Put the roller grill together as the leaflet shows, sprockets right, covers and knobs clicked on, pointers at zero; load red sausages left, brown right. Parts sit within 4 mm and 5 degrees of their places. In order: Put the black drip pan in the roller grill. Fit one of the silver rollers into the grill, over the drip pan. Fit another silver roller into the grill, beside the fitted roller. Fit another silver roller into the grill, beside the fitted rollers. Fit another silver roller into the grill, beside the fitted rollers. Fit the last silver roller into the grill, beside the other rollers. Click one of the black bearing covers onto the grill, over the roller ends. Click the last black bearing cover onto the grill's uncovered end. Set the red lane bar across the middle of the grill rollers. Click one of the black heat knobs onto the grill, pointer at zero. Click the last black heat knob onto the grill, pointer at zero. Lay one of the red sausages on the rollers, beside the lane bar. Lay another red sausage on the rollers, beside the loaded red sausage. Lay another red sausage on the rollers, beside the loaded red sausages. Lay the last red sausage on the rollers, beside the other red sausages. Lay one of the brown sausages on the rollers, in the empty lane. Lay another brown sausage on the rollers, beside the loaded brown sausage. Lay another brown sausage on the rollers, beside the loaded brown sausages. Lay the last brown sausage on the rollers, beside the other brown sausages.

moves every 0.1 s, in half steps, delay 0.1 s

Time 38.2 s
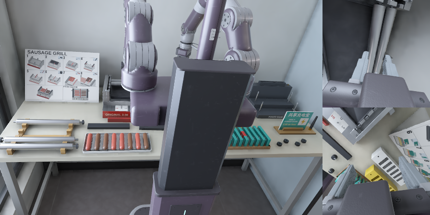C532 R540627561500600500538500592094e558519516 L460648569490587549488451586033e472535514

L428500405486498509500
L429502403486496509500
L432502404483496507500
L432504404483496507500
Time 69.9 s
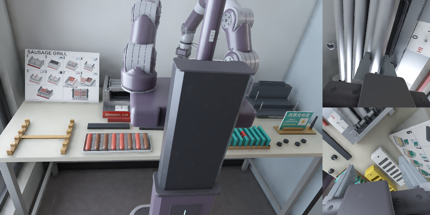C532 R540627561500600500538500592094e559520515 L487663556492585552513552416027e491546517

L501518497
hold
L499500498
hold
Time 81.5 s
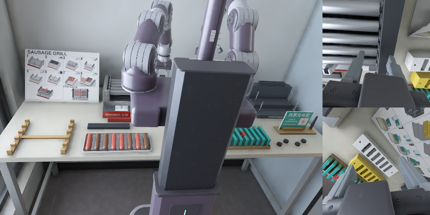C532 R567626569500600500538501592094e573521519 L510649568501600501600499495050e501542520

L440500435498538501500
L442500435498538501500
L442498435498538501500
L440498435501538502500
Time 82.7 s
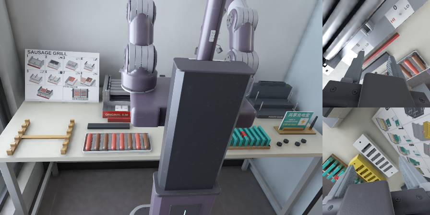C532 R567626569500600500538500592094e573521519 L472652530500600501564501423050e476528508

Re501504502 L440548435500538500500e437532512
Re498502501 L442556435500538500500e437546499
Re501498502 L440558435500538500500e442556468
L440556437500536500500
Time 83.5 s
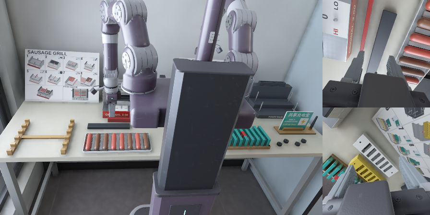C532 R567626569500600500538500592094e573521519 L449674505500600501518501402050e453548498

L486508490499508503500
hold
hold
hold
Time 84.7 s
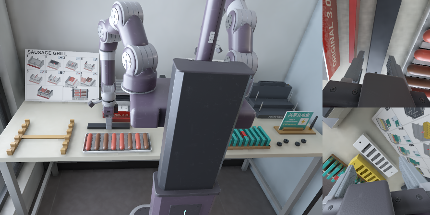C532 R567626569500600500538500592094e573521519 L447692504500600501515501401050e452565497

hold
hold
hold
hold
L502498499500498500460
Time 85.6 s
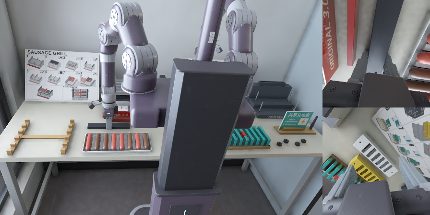C532 R567626569500600500538500592094e573521519 L448693505500600501516501401035e453566496

L501498497500500500490
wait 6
L502498499
hold
hold
hold
L501472497
L502446499
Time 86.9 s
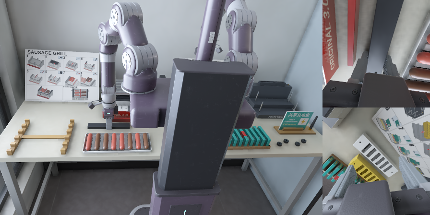C532 R567626569500600500538500592094e573521519 L448691505500600501516501401035e453564496

L499424509500494500500
L497414518500486500500
L493406530500476500500
L491406537500470500500
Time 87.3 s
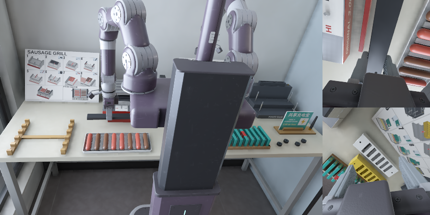C532 R567626569500600500538500592094e573521519 L447673509499600502525502403035e453547499

L493426532497474499500
L495446523499482498500
L495456518499486498500
L495456518500486500500
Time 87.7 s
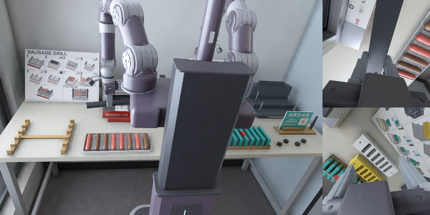C532 R567626569500600500538500592094e573521519 L445660515499600501539501408035e451534505

L496454522500480500500
L494446533500472500500
L491450545501466497500
L488468550501464497500
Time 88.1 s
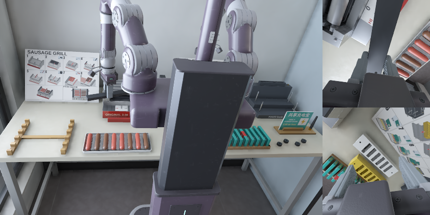C532 R567626569500600500538500592094e573521519 L444650522499600501556501417035e454526504

L488486550500464500500
L487494550500464500500
L487494550502462499500
L488494548502462499500
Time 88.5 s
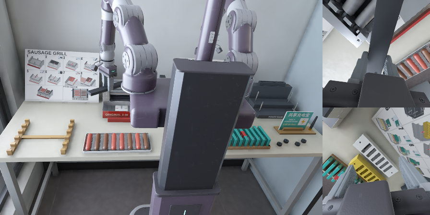C532 R567626569500600500538500592094e573521519 L441648533500600501576500435035e455528506

L488494548500464500500
L488496548500464500500
L488496548503464501500
L488496550503462501500
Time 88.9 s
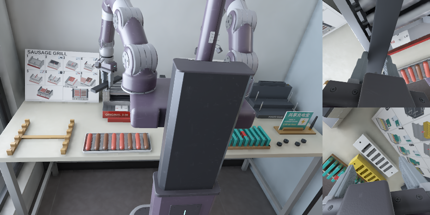C532 R567626569500600500538500592094e573521519 L439648543500600501591500458035e455531510

L488494550502462499500
L488494548500464500500
L488494548500464500500
L488496548502464499500
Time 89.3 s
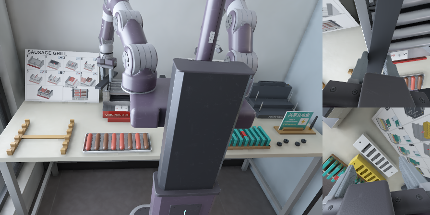C532 R567626569500600500538500592094e573521519 L436647554500600501599500484035e455536513

L488496548503462501500
L490496547503464501500
L491502538500470500500
L493514525500480500500
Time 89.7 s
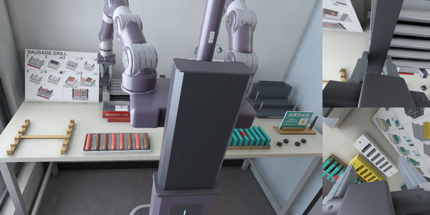C532 R567626569500600500538500592094e573521519 L434647564500600501599499510035e455543516

L498520513502490499500
L501512504
hold
L501498496501500502500
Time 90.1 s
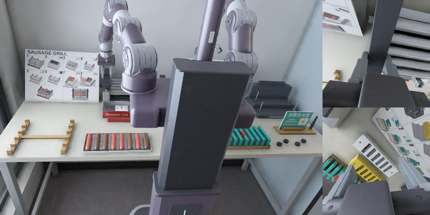C532 R567626569500600500538500592094e573521519 L433650566501600502599499514035e455546518

hold
hold
L502514499
L502532499
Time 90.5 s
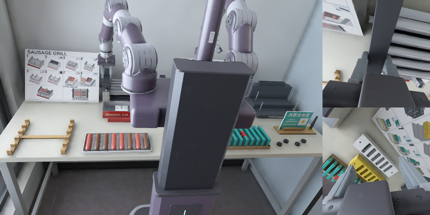C532 R567626569500600500538500592094e573521519 L433651566500600502599500515035e455547518

L501534497
L499526498500500500500
L501526497
L501528497
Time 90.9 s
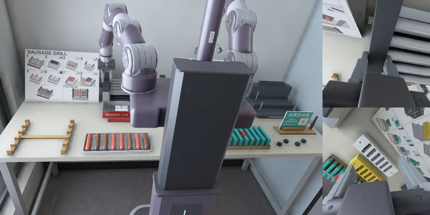C532 R567626569500600500538500592094e573521519 L433657566500600502599499515035e454552519

L501524496
hold
hold
L501514496
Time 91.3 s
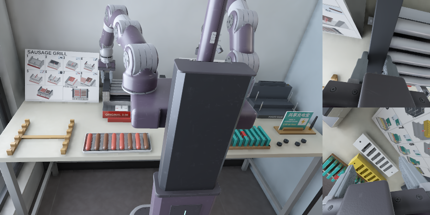C532 R568626568500600500538500592094e573521519 L433658566500600502599500515035e454554520

L501504497500500500500
L501498497
L501494497
hold
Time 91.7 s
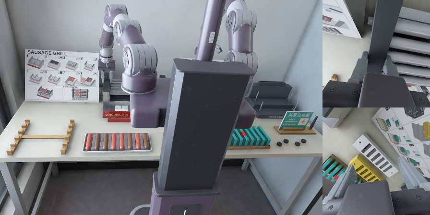C532 R567626569500600500538500592094e573521519 L433658566500600502599500515035e454552519

hold
L501494497500500500511
hold
hold
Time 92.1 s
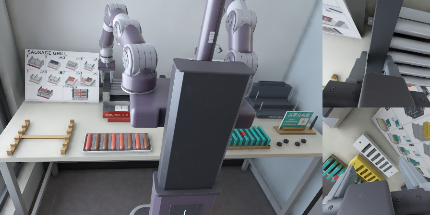C532 R567626569500600500538500592094e573521519 L433657566500600502599500515046e454552519

hold
R487498492 L501484497
R463498482 L501458497
R438498469 L507452489500508500492
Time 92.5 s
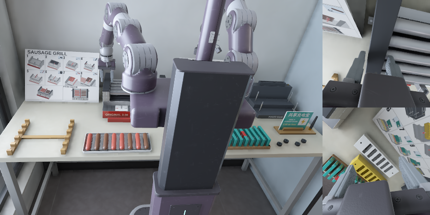C532 R564626567500600499539500592094e571520518 L433653566500600502599500515046e455549519

R417498461 L519468475500522500500
R407498458 L528486464500532500500
R404498455 L531494459498538501500
R405498457 L533498458498538501500
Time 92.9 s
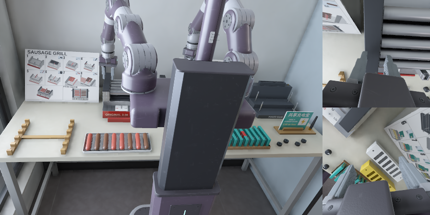C532 R545626560501600500539500592094e561519514 L438649560499600502600501494038e457541516

R405498457499500503500 L534500460498538501500
R406498456 L534498460500538500500
R409498457 L535498458500540500500
R421498462 L533498458498538501500
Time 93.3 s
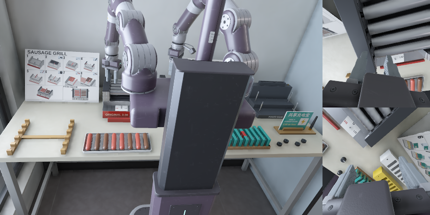C532 R525626552501600499539500592094e550520510 L444650552499600502594501466038e460535514

R438500469 L533498458498538501500
R460500481 L534498460497538499500
R485498492 L535498459497538499500
L535498459500538500500
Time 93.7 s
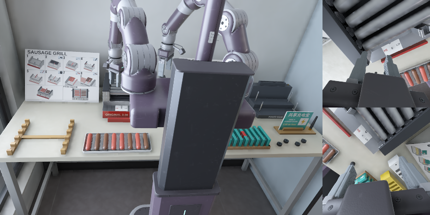C532 R515626548500600499539500592094e545521508 L451650543500600501581501442038e463531512

L535498458500540500500
R501498497 L533498458500538500500
L533500458500538500500
L534504460500538500500
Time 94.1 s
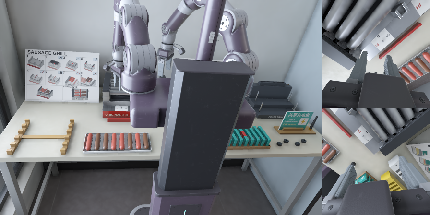C532 R515626548500600499539501592094e545521508 L457650535499600502561502421038e466528510

L533510458497538499500
L533522458497538499500
L533542458500538500500
L534564460500538500500
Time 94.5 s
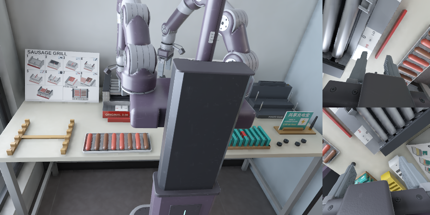C532 R515626548500600499539501592094e545521508 L464655527500600501537501407038e468530512

Re501504502 L534580460500538500500e502572546
L528580468500530500500
L516568478500518500500
L507546489502508499500
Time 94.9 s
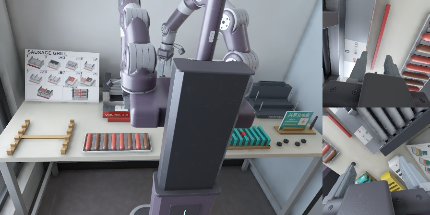C532 R515626548500600499539501592094e546521507 L468672520500600500516500401038e468545520

L505518494
hold
L501498497501500502500
hold
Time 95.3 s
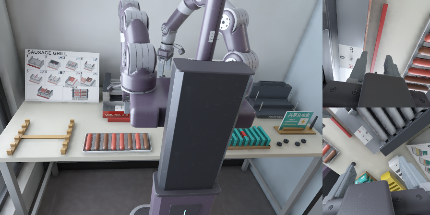C532 R515626548500600499539501592094e546521507 L469674520500600501515501401038e468548521

L502498499
hold
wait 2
R504498499
R506500498
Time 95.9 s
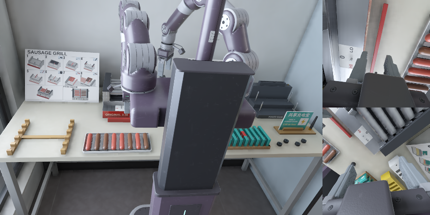C532 R515626548500600499539501592094e546521507 L469674520500600501515501401038e468548521

hold
hold
hold
L504528499500500500483
L506558500
